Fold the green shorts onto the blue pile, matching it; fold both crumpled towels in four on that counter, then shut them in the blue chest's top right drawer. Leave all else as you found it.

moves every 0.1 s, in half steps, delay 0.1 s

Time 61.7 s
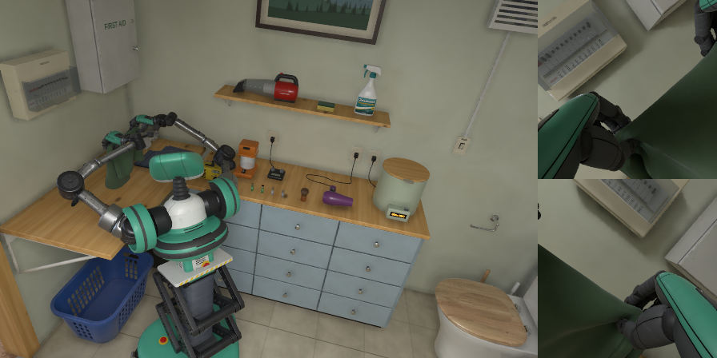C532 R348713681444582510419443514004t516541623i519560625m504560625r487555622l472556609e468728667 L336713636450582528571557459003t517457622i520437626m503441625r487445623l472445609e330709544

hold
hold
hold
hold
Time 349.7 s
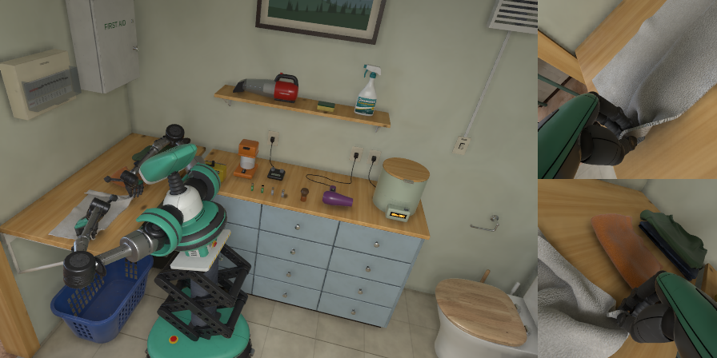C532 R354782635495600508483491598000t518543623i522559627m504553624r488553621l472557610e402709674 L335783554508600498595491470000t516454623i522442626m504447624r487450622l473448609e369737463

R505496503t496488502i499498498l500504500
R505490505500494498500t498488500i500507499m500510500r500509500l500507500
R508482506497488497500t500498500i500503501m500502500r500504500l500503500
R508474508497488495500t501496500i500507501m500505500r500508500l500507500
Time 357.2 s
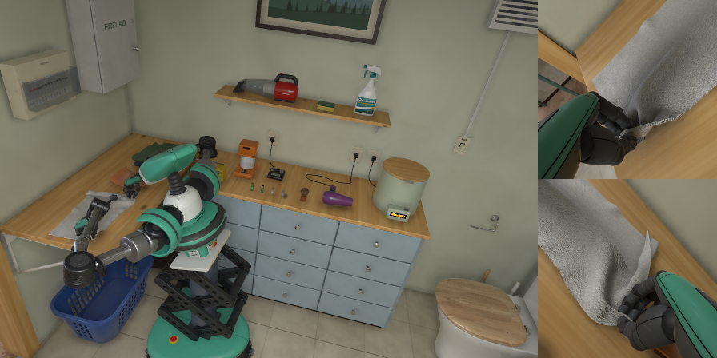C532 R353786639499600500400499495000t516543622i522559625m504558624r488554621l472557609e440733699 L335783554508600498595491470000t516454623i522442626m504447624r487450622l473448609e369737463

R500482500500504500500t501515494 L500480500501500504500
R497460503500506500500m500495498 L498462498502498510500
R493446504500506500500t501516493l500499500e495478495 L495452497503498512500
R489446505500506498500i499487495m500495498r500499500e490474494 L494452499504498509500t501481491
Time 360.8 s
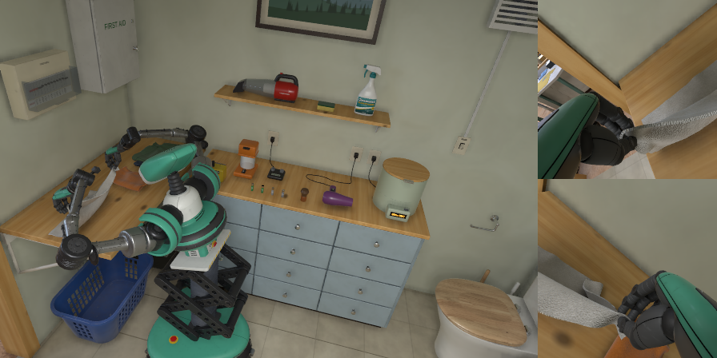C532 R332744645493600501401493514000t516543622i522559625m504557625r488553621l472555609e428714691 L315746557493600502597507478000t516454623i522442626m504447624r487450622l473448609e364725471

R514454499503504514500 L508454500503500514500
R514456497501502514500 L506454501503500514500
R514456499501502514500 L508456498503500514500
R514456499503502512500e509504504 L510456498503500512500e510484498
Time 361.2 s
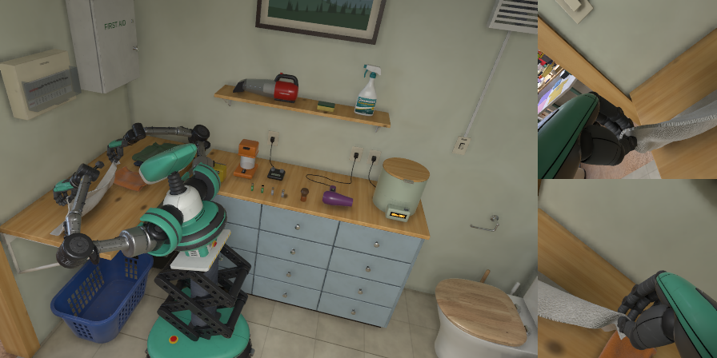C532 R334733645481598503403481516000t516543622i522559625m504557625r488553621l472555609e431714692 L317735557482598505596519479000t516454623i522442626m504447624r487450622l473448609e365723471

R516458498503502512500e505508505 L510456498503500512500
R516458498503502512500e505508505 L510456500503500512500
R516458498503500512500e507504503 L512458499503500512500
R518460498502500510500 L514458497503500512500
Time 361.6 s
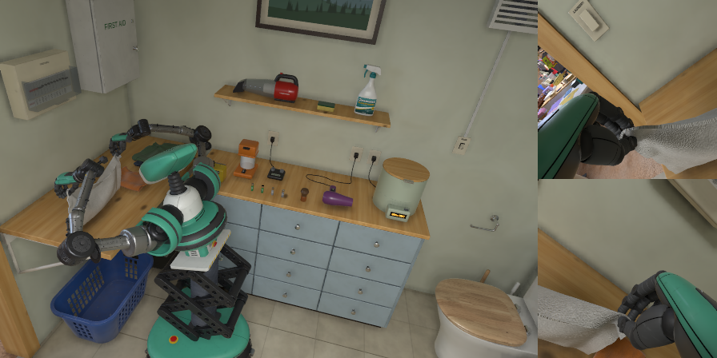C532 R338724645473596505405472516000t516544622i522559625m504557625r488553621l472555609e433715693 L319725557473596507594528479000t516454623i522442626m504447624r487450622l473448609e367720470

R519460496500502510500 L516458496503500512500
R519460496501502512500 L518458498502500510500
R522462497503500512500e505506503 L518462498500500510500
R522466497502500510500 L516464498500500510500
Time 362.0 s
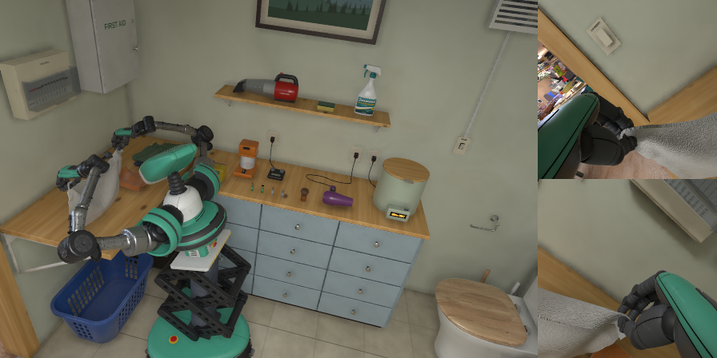C532 R341716644465594506408465517000t516544622i522559625m504557625r488553621l472555609e435716693 L322717556466594508592535480000t516454623i522442626m504447624r487450622l473448609e368718470

R512480499 L510476498501500506500
R504492499 L504492499
hold
hold
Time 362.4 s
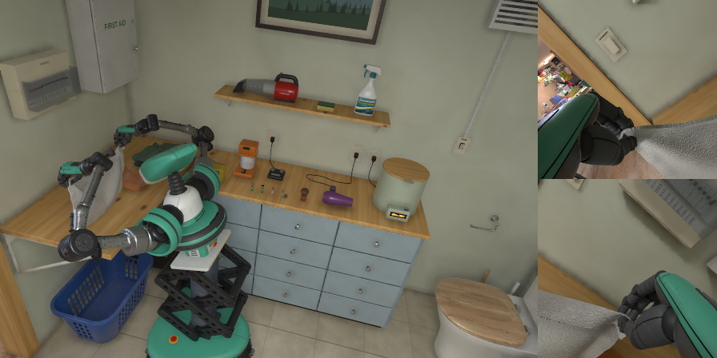C532 R343714644463593507409463517000t516544622i522559625m504557625r488553621l472555609e435716693 L323714556464593508591537480000t516454623i522442626m504447624r487450622l473448609e368717471

hold
R500498500500500502500
L502498500500500502500
hold
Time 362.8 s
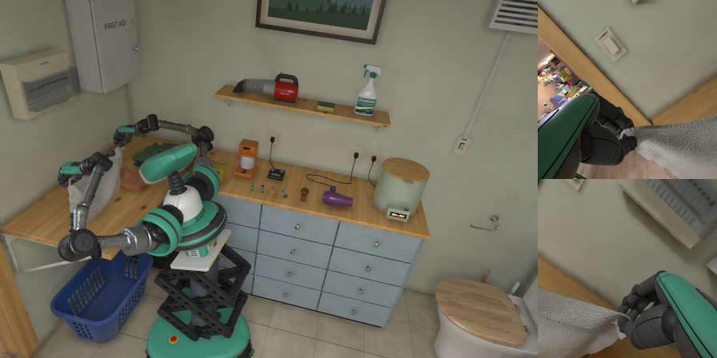C532 R342714644463593507409462517000t516544622i522559625m504557625r488553621l472555609e435716693 L323714556463593508590538480000t516454623i522442626m504447624r487450622l473448609e368717470

R502500500
hold
hold
hold
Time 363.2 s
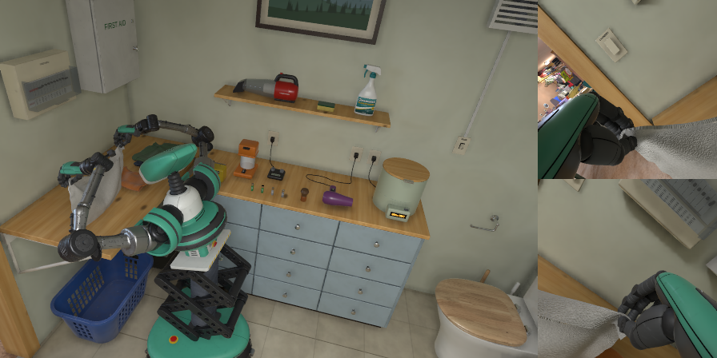C532 R343714644463593507409462517000t516544622i522559625m504557625r488553621l472555609e435716693 L323714556463593508590538480000t516454623i522442626m504447624r487450622l473448609e368717470

hold
hold
hold
hold
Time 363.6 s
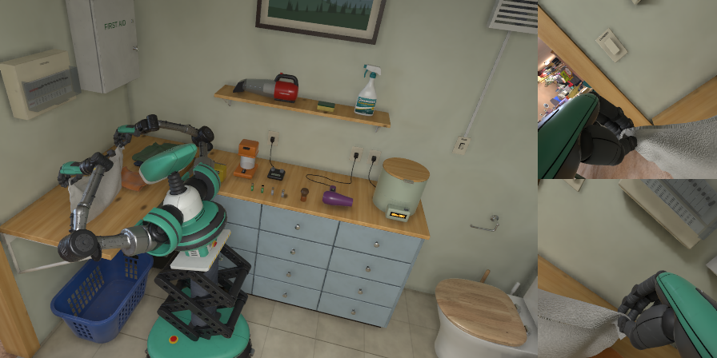C532 R343714644463593507409462517000t516544622i522559625m504557625r488553621l472555609e435716693 L323714556463593508590538480000t516454623i522442626m504447624r487450622l473448609e368717470

hold
hold
hold
hold
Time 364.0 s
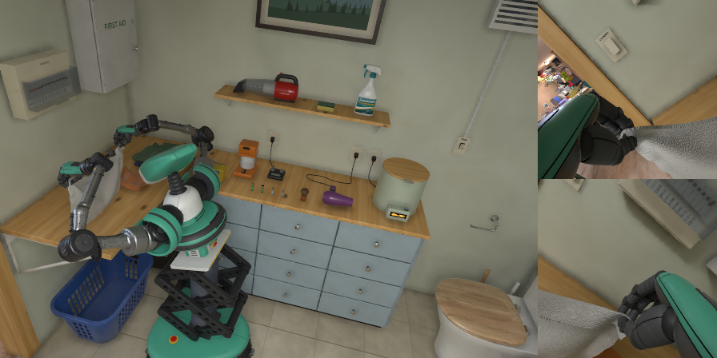C532 R343714644463593507409462517000t516544622i522559625m504557625r488553621l472555609e435716693 L323714556463593508590538480000t516454623i522442626m504447624r487450622l473448609e368717470

hold
hold
hold
hold
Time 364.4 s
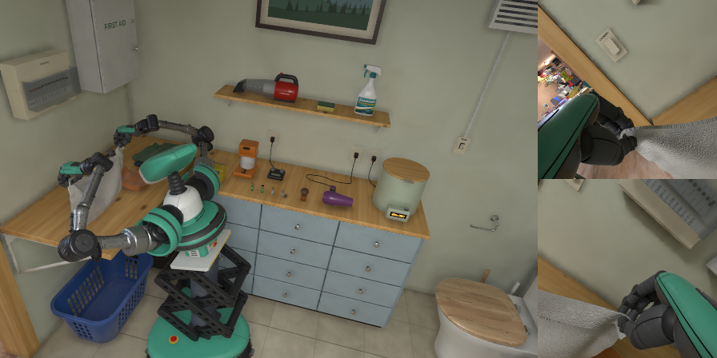C532 R343714644463593507409462517000t516544622i522559625m504557625r488553621l472555609e435716693 L323714556463593508590538480000t516454623i522442626m504447624r487450622l473448609e368717470

hold
hold
hold
R495520505500500502500 L496520501500500502500
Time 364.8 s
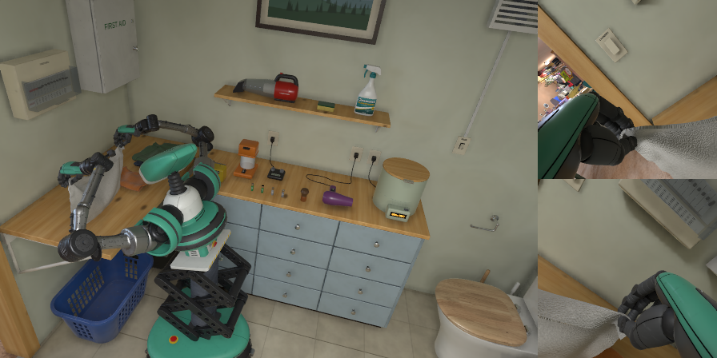C532 R343714644463593507409462517000t516544622i522559625m504557625r488553621l472555609e435716693 L323714556463593508590538480000t516454623i522442626m504447624r487450622l473448609e368717470

R490538509501500506500 L490538502501500506500
R484544510501500506500 L482544504501500506500
R479540509501500506500 L477540505501500506500
R469538509 L468536505
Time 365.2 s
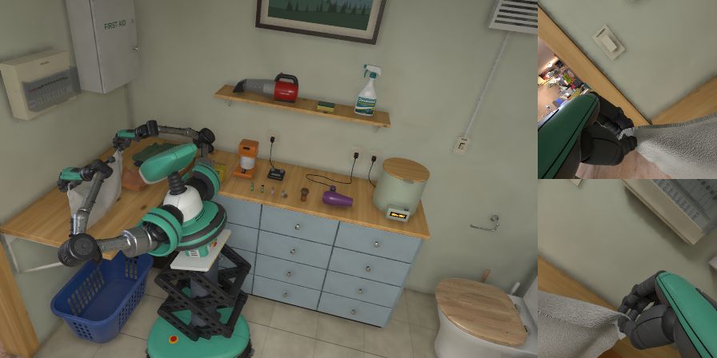C532 R338723646459591508411458516000t516544622i522559625m504557625r488553621l472555609e437721695 L318724557459591509589542480000t516454623i522442626m504447624r487450622l473448609e368722468

R459534509 L461534507
R451530511 L451532511e491508504
R447532512 L448530514e490502509
R447532512 L447530512
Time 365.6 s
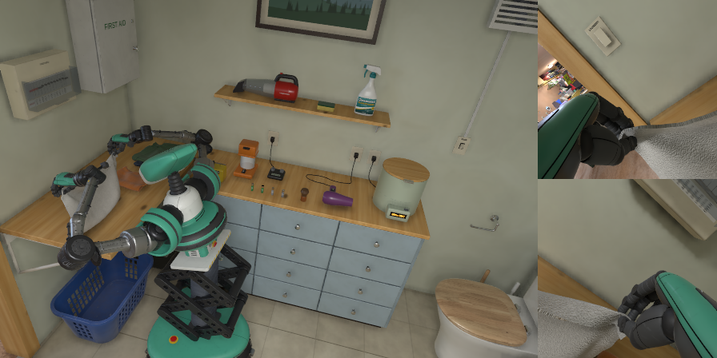C532 R327731648459591508411458516000t516544622i522559625m504557625r488553621l472555609e432722695 L308731559459591509589542480000t516454623i522442626m504447624r487450622l473448609e366723470

R449532512 L449532512
R451534511e478500495 L451536511
R451536511 L451536511
R453536511 L451536511502500502500
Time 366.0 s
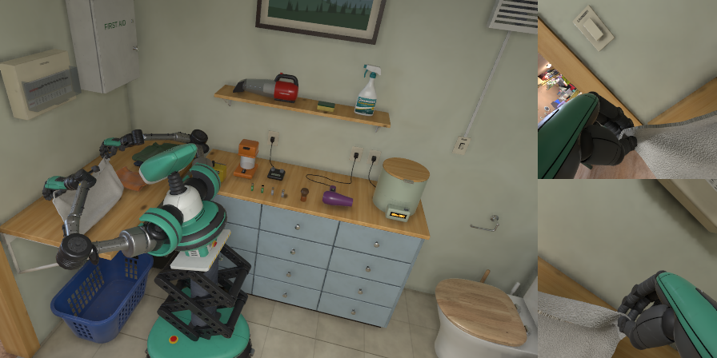C532 R316739651459591508411458516000t516544622i522559625m504557625r488553621l472555609e426722694 L297739562459591509589542480000t516454623i522442626m504447624r487450622l473448609e362726472

R453538511 L453538511
R455540510 L457540510
R459540509 L459540509
R463540508 L463542508
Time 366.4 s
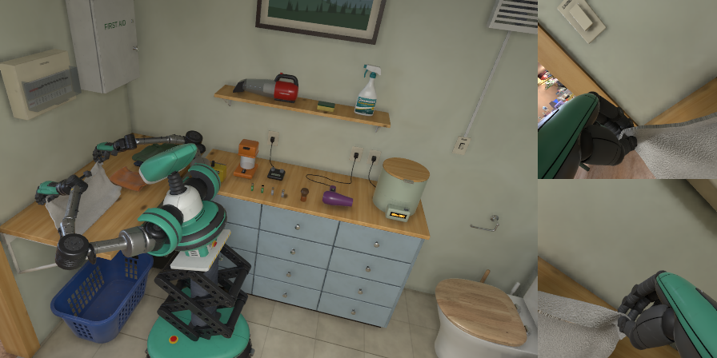C532 R308746653459591508411458516000t516544622i522559625m504557625r488553621l472555609e420725693 L288747564459591509589542481000t516454623i522442626m504447624r487450622l473448609e359729475

R465542508 L465542508
R467544508e480508494 L467542508e490506510
R471540507 L471540507
R484524504 L484522504
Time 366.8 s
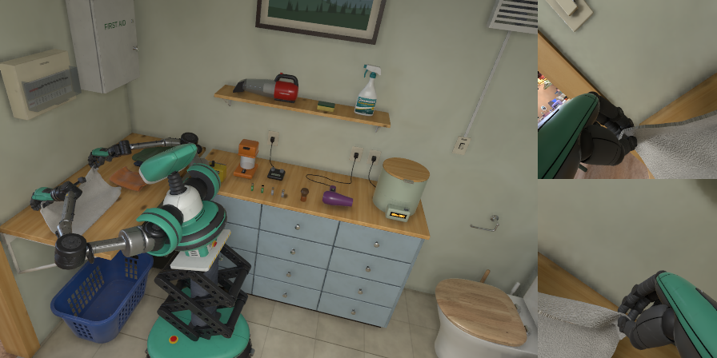C532 R300756654459591507411458516000t516544622i522559625m504557625r488553621l472555609e416727691 L280756566459591509589542481000t516454623i522442626m504447624r487450622l473448609e356731478

R497508503500502502500 L496508501
hold
hold
hold
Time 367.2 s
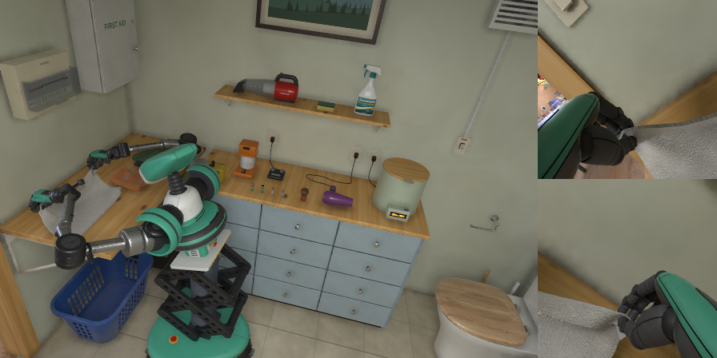C532 R300757655458591508411458517000t516544622i522559625m504557625r488553621l472555609e415728691 L280758566459591510589542481000t516454623i522442626m504447624r487450622l473448609e356731478

hold
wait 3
R510508498 L516508496
R518518496500500502500 L529518493500500502500
R525522494 L537522492
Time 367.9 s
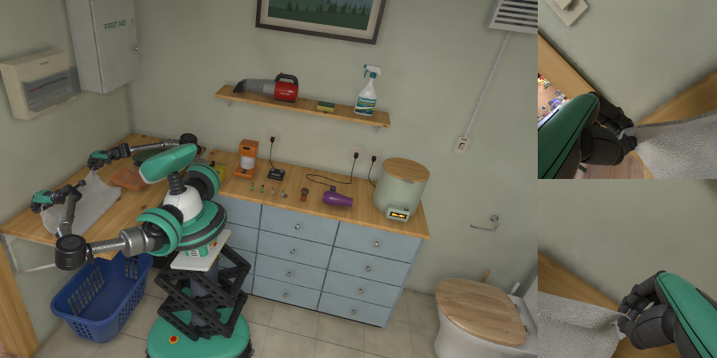C532 R301759654458590508411457517000t516544622i522559625m504557625r488553621l472555609e417729692 L283760565458590510588543481000t516454623i522442626m504447624r487450622l473448609e357733476

R529522493500500502500 L539520491500500502500
R535522492 L541522491
R539522491 L543524490
R543522490 L545522490
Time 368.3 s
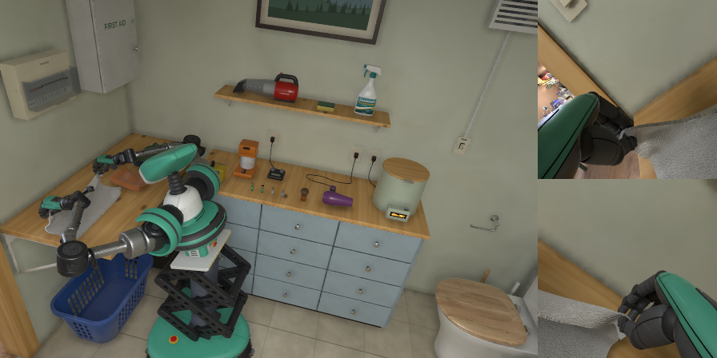C532 R310765652457590508412456517000t516544622i522559625m504557625r488553621l472555609e421732695 L293765563457590510588544481000t516454623i522442626m504447624r487450622l473448609e360735472

R547522489 L545520490
R547522489e531508511 L545522490
R545522490e531506509 L545522490e516504482
R545522490e528510508 L545522490e517502484
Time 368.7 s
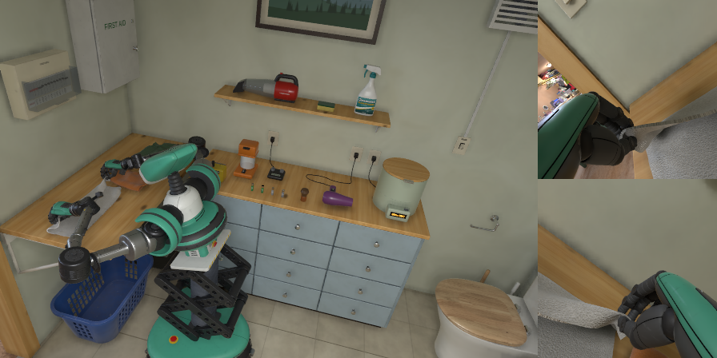C532 R320769650457590508412456517000t516544622i522559625m504557625r488553621l472555609e428734697 L303770561457590510588544481000t516454623i522442626m504447624r487450622l473448609e364737468

R541520491e526508506 L541520491
R525514494 L525514494
L508504498
hold
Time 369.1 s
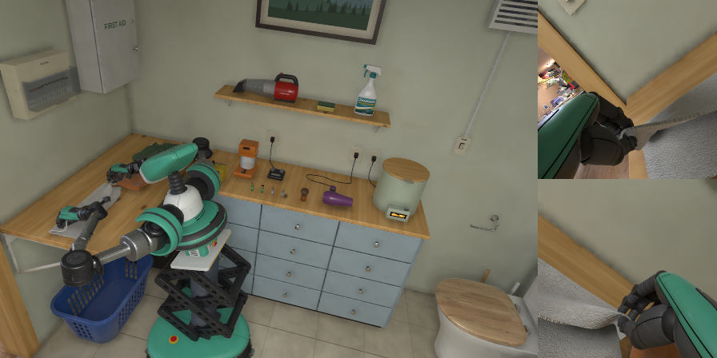C532 R325772649457590508412456517000t516544622i522559625m504557625r488553621l472555609e432735698 L307773560457590510588544481000t516454623i522442626m504447624r487450622l473448609e366738466

hold
hold
hold
hold
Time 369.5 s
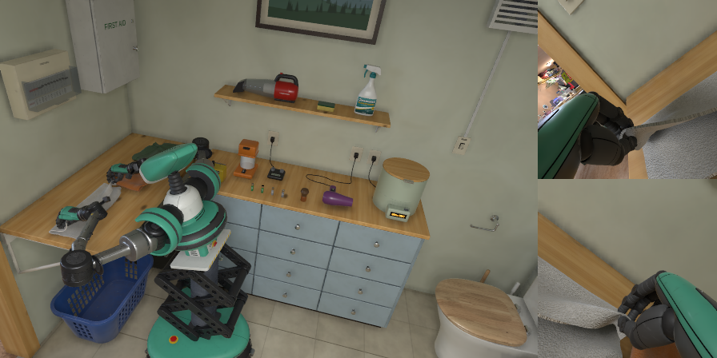C532 R324772649457590508412456517000t516544622i522559625m504557625r488553621l472555609e432735698 L307772560457590510588544481000t516454623i522442626m504447624r487450622l473448609e366738466

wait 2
R502512502500498500500 L508512500
R505526503 L514526499
R505530505500498500500 L514530499500498500500
R503524503 L512526497
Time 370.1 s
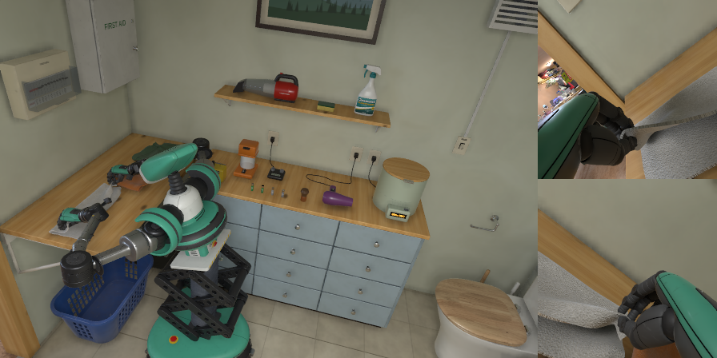C532 R325776649457590508411456516000t516544622i522559625m504557625r488553621l472555609e433737698 L309776559457590510588544481000t516454623i522442626m504447624r487450622l473448609e366739465

R502522502500498500500 L508522498500498500500
R502520502 L504520499500498498500
R500518502500500498500 L502518502
R500514502 L502516500500500498500
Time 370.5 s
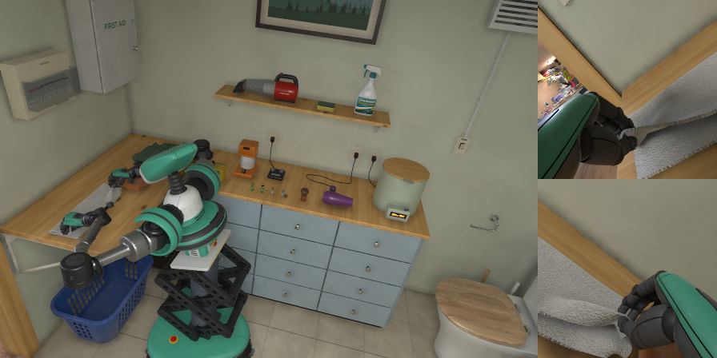C532 R325781650457590507411457515000t516544622i522559625m504557625r488553621l472555609e433739699 L310781559458590509588543482000t516454623i522442626m504447624r487450622l473448609e366741466

R500508500
hold
L500500500
hold
